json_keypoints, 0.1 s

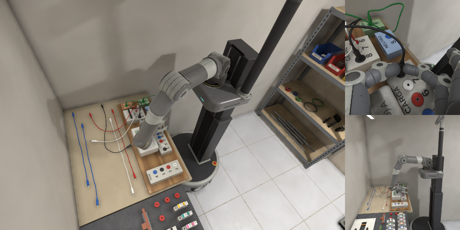R 400 -53 931, -50 -73 -47, -84 55 4, 4, tips 0 -16 158, 30 95 176, 0 11 162, -30 95 176. Base. Camera 702 679 1952, -34 -55 -76, -91 40 11
{"arm": {"points": [460.0, 34.0, 987.2, 410.0, -59.7, 930.3, 390.1, -46.8, 931.3], "thumb": [0.0, -16.0, 158.3], "index": [30.3, 94.6, 176.4], "middle": [0.0, 11.0, 161.6], "ring": [-30.3, 94.7, 176.0]}, "base": [0.0, 0.0, 0.000]}

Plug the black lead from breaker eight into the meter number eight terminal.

{"arm": {"points": [459.2, 34.4, 984.2, 407.5, -58.3, 927.3, 390.8, -47.4, 928.2], "thumb": [0.0, 1.9, 146.2], "index": [30.3, 94.5, 176.5], "middle": [0.0, -17.0, 140.6], "ring": [-30.3, 94.8, 175.9]}, "base": [0.2, 0.0, 0.000]}
